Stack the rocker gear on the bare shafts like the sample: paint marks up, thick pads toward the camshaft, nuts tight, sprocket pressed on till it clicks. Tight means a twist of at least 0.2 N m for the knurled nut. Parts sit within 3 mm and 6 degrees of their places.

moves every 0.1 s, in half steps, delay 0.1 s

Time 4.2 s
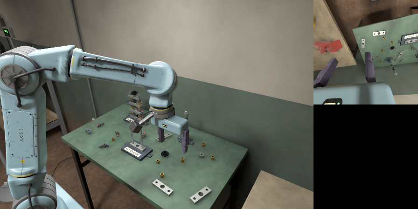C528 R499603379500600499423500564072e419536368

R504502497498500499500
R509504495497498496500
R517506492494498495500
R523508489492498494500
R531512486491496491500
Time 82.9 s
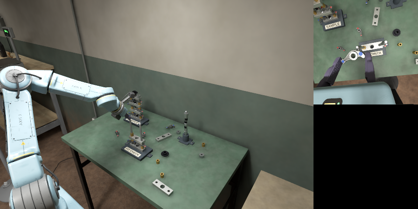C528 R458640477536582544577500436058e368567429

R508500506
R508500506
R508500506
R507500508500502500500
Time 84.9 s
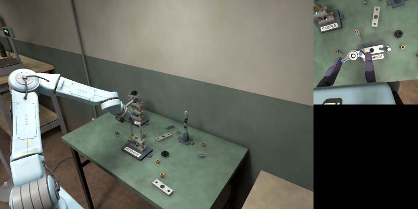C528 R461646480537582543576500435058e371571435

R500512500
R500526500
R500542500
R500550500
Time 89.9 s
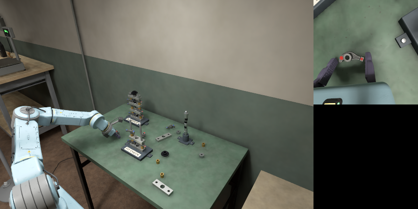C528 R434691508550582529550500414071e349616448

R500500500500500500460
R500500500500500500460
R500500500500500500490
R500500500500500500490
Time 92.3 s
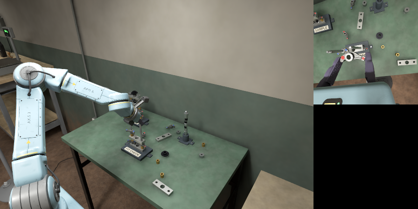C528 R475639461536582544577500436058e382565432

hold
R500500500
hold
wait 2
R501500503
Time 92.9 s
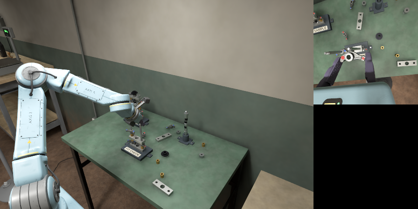C528 R476640461537582544577500436058e382565433

R501500507
R502500510
R502500510
R502500510
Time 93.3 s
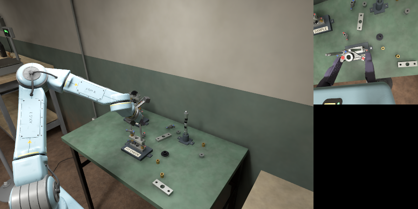C528 R476640463537582544577500436058e383566433

R502500510
R502500510
R504500511
R502502510500502500500
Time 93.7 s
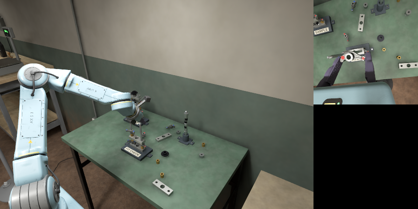C528 R477640465537582544577500436058e383567434

R501504507
R500506504
R501508503
R502510501
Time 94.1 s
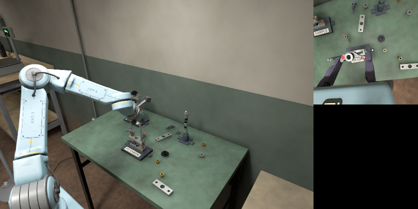C528 R477641467537582544576500435058e383568435

R500510500
R500510500
R500510500
R500512500
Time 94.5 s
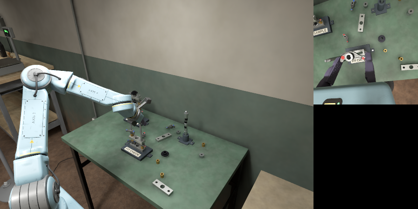C528 R477643467537582544576500435058e384569436

R500512500
R498510499
R498510499
R500508500
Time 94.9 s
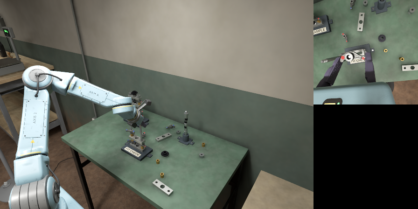C528 R477646467537582544576500435058e384570437

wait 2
R500500500
hold
R500508500
R500520500e502516514
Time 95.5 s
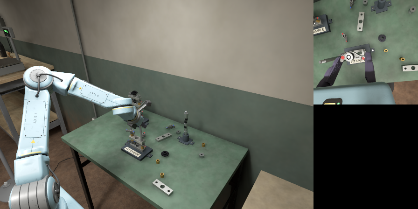C528 R477647467537582544576500435058e384570438

R500538500
R500556500
R500564500
R500566500
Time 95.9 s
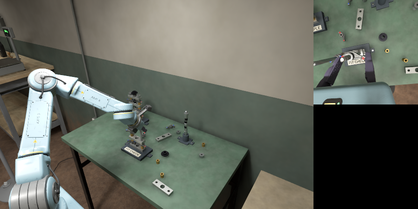C528 R477656467537582544576500435058e386577443

R500558500
R500548500e507538523
R500536500e504532520
R500526500
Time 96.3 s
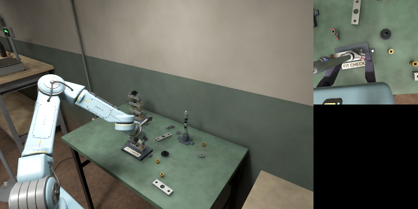C528 R477668467537582544576500436058e388585449

R500514500
hold
hold
R504502497498500499511
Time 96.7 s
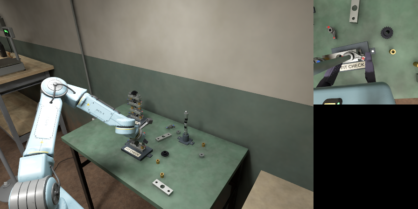C528 R477670467537582544576501435058e389586449

R506500496
hold
R499496497
R494486493
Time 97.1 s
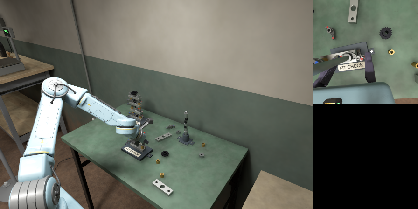C528 R478670466537582544576500435069e389586449

R491474482
R494464462500496500500
R500464443500492500500
R529488429500484500500
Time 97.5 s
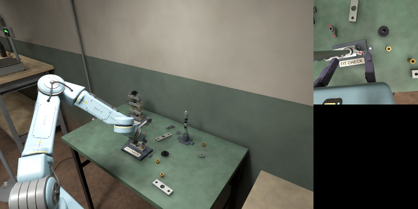C528 R476664460536582545578500437069e389579445

R553518425500474500500e605506507
R566536425500470500500e631522508
R564540424500468500500e640526499
R563538426500468500500e638530489
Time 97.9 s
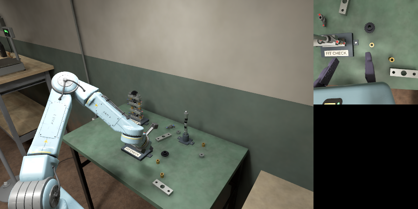C528 R487668444527582551588500453069e415582445

R561540431500472500500
R549544443500478500500
R536544457500486500500
R520538476498492499500
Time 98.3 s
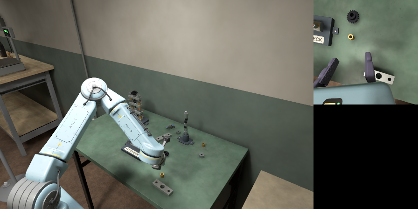C528 R499677430517582555596500471069e439589442

R507530490
R501516498
R501506498
hold
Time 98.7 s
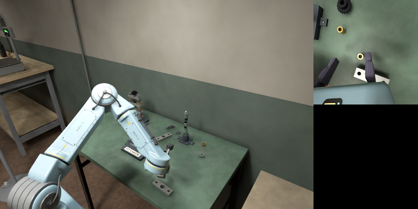C528 R500683428516582555596500473069e442593442

hold
R492512503499500502460
R487524505499500502460
R489530504500500500462
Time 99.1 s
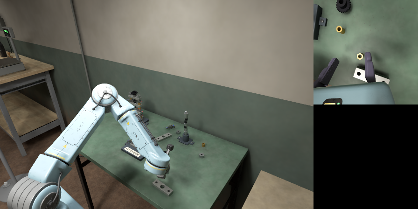C528 R499685428515582555596500473062e442594443

R497528501
R500524500
R500516500
R497508501
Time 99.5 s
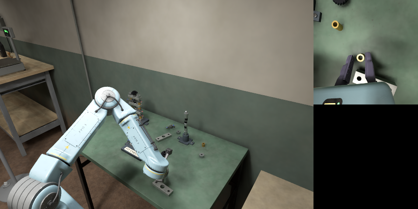C528 R498690428515582555596500473029e443598444

hold
R500500500
hold
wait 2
R500500500500500500472
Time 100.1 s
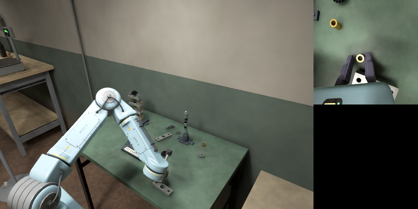C528 R498691428515582555596500473029e443598444

hold
hold
hold
hold
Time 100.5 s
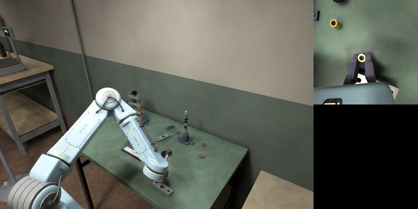C528 R498691428515582555596500473015e443598444

hold
R500488500e495496502
R499470502e485480499
R492448512e469460496
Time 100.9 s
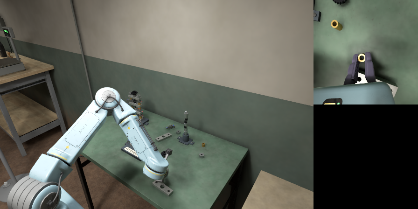C528 R498688429515582555596500474015e442596444

R484428525500504500500e442444497
R469416543500506500500e419436499
R460416556500506500500e401436500
R457418564500508500500e394440495
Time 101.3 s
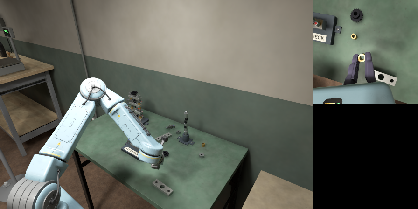C528 R492671437517582555595500470015e425583444

R456422566500510500500e394448490
R454422565502510501500e395454484
R453422566502508501500e399458479
R456422566500508500500e405464476
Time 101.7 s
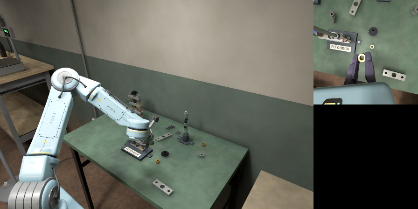C528 R483654451521582554593501463015e402572440

R456422566500508500500e412468472
R458434562500506500500e426478474
R463446556500504500500e440488481
R472470542
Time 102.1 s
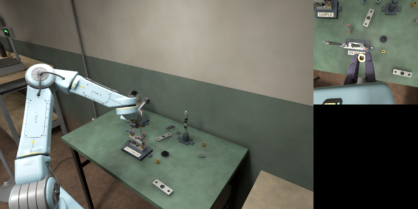C528 R474639465523582552591500459015e386567435

R481498526
R491512514
R497510505
R499504502
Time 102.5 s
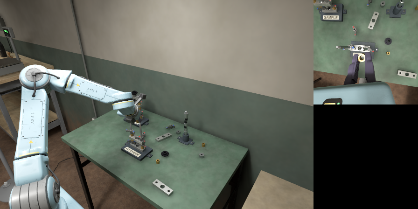C528 R471639469523582552591500459015e383568436

hold
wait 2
R501500503
R504500506
R505500509
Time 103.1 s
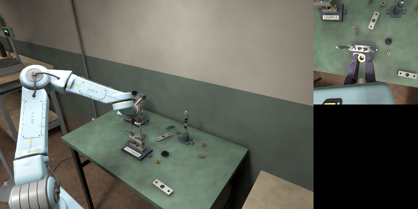C528 R471640469523582552591500459015e384568436

R504500511
R502500510
R505502509
R505502509
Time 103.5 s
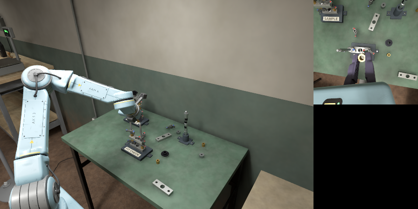C528 R472640471523582552591500459015e384569437

R503504508
R502506505
R501508503
R500510500
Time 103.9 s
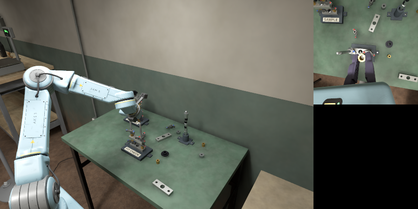C528 R473641473523582552591500459015e385570438

R500512500
R500512500
R500510500
R500510500
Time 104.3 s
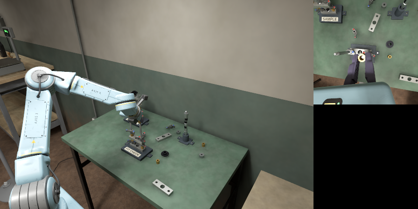C528 R473643473523582552591500459015e385571439

R500512500
R500512500
R500510500
R500508500
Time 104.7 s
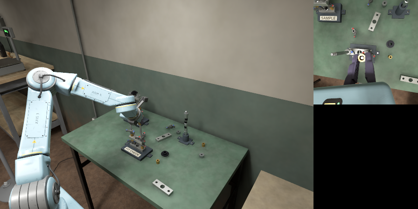C528 R473646473523582552591500459015e386572440

hold
hold
hold
R500512500
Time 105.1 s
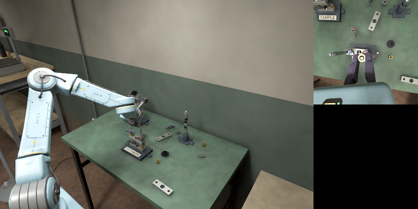C528 R473646473523582552591500459015e386573440

R500526500
R502540501e503526521
R500548500
R500552500
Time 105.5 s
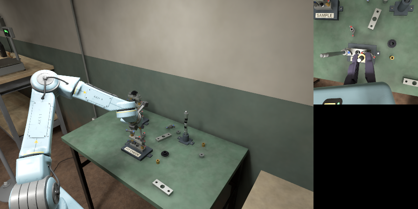C528 R473654473523582552591500459015e387577444

R500550500
R500542500
R500534500
R500524500
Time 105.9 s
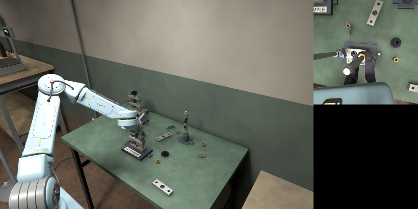C528 R473664473523582552591500459015e389582447

R500518500
R500508500
hold
hold
R503502499500500500510
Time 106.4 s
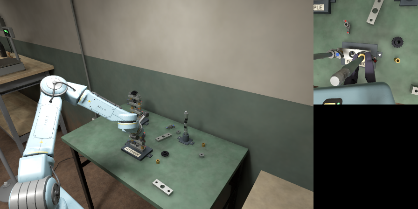C528 R473666473523582553591500459015e390584448

R505500498
R505500498
R501496498
R495484491e492492494
